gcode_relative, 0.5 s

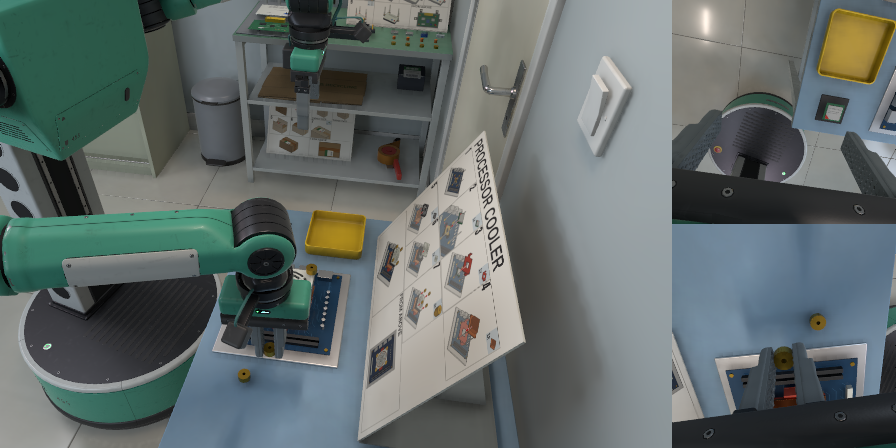R 689 -325 80, 0 -1 -100, -95 -32 0, 16. L 560 94 225, 0 0 -100, 26 -97 0, 110. Camera 909 -685 675, -26 71 -66, 93 37 4

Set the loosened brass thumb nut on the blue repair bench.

T1 G91 G1 X-1.0 Y-4.5 Z-57.2 A0.4 B-0.5 C-40.0 S8.7
T2 G91 G1 X0.0 Y-0.2 Z0.0
